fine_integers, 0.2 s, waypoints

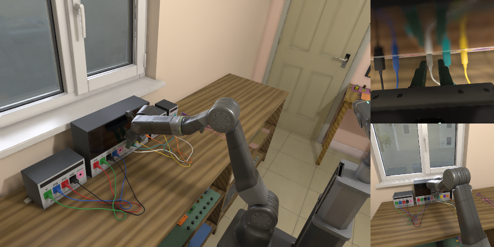R 723 64 85, 42 0 -91, -1 -100 0, 21. Base. Camera 7 811 851, 42 -74 -52, -83 -55 11
72315,6440,8498,30644,-97,6788,2141,0,0,0

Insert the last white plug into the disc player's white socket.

70926,3113,10498,30648,-128,6778,2441,-8,-5,1
